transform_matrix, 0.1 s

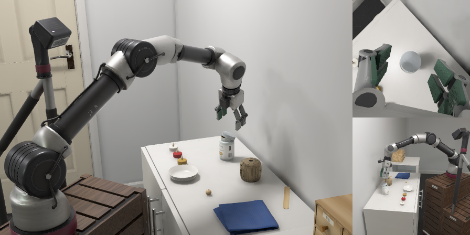R 483 685 970, -17 37 -91, 95 -19 -26, 78. Camera 1174 -841 1571, -49 80 -33, 86 51 -4
matrix: 0.269 0.947 -0.175 0.483 0.909 -0.189 0.372 0.685 0.320 -0.259 -0.911 0.970; gripper: 0.078

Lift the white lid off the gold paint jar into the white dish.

matrix: 0.296 0.939 -0.177 0.481 0.902 -0.215 0.373 0.694 0.313 -0.270 -0.911 0.938
